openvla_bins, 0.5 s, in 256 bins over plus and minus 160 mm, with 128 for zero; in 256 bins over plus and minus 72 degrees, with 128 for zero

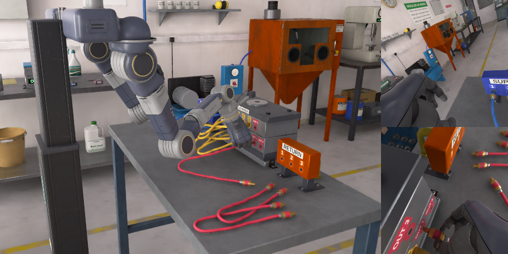R 218 66 1476, 22 52 83, 37 74 -56, 5, tips 17 32 124, 16 59 126, 7 45 63, -10 43 56, -22 42 51. L -147 -214 1830, 37 80 47, -36 59 -73, 19, tips 15 -23 124, 15 -71 126, 7 -44 74, -10 -41 66, -22 -39 59. Base. Camera 1445, 0 -95 -31

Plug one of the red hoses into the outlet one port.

130 129 129 128 128 128 0 128 128 128 128 128 128 128 128 128 128 128 128 128 128 128 128 128 128 128 128 128 52 128 128 128 128 128 128 128 128 128 128 128 128 128 128 128 128 128 128
